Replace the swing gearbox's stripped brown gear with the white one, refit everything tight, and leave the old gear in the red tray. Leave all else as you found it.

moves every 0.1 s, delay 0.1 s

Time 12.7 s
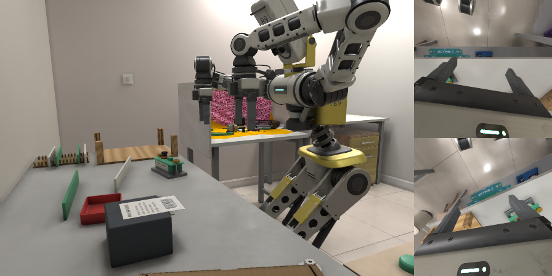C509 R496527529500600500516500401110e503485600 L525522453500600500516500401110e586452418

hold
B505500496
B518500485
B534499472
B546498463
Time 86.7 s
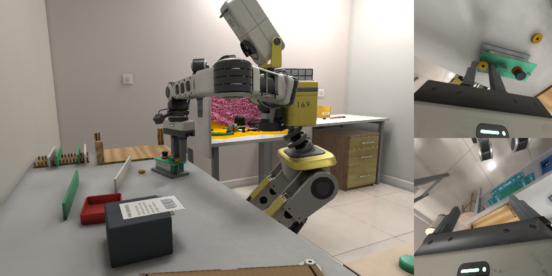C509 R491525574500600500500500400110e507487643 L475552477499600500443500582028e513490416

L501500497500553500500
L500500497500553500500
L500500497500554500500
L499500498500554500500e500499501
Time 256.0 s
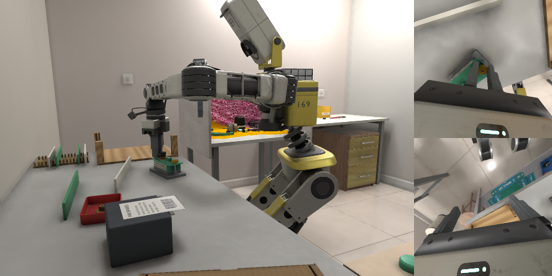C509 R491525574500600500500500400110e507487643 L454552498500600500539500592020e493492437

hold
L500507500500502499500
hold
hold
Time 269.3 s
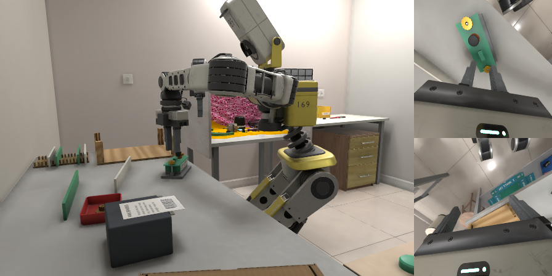C509 R491525574500600500500500400110e507487643 L470544479500600500576500435031e510489418

L504500510500454500500e495496505
L502500506500471500500e497497503
hold
hold
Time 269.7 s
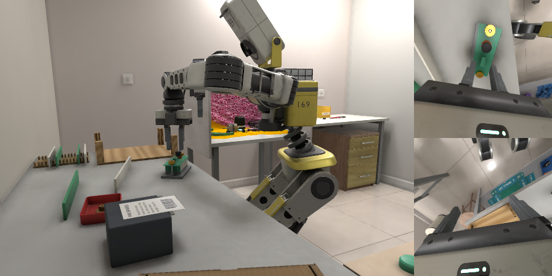C509 R491525574500600500500500400110e507487643 L472544482500600500598500483031e508487420

L500500500500500500500
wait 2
L500509499
L500518499
L500521499501500499500
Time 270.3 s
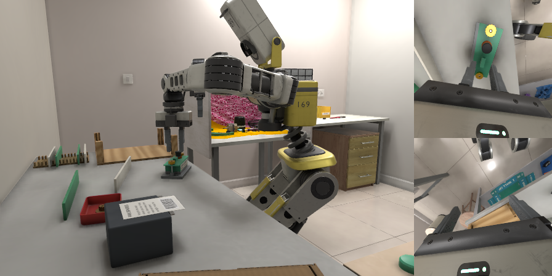C509 R491525574500600500500500400110e507487643 L472547482500600500599500483031e508488420

L500519500
L500511500
hold
L500500500
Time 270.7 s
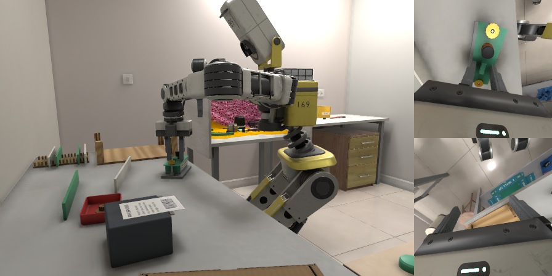C509 R491525574500600500500500400110e507487643 L472553482501600501599499483031e507491420

L500500500500500501469
hold
hold
L500500500
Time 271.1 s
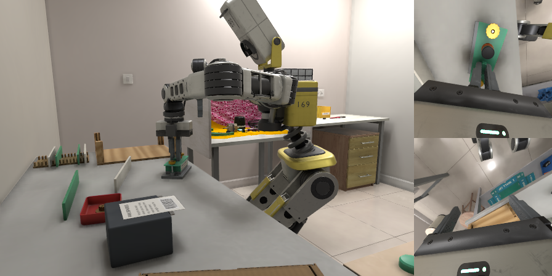C509 R491525574500600500500500400110e507487643 L472553482500600501599500483009e508491420

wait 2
L497500501500490500500
L495500501500479500500
L494500502500474500500
L495500502500474500500
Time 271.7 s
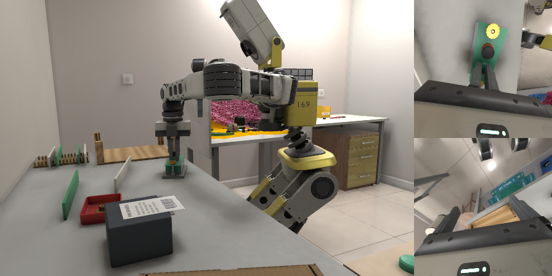C509 R491525574500600500500500400110e507487643 L470553482500600500600500503009e507491420

L495500502500474500500
L495500501500474500500e497498503
L494500501500474500500e497497503
L495500502500475500500e497498503
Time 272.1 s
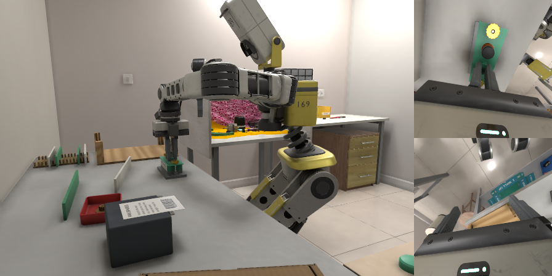C509 R491525574500600500500500400110e507487643 L468553483500600500592500540009e506491421

L497500502500484500500e498499502
hold
hold
hold
L500500500500499500512
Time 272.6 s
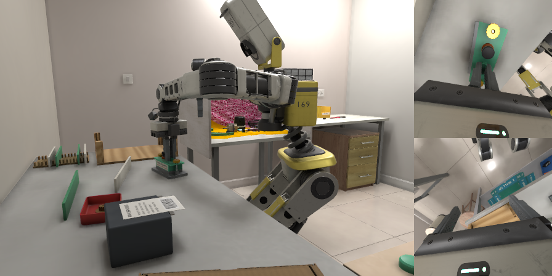C509 R491525574500600500500500400110e507487643 L467553484500600500583500556009e505490422

hold
L500500500500500500500
hold
L500497500
L500490500
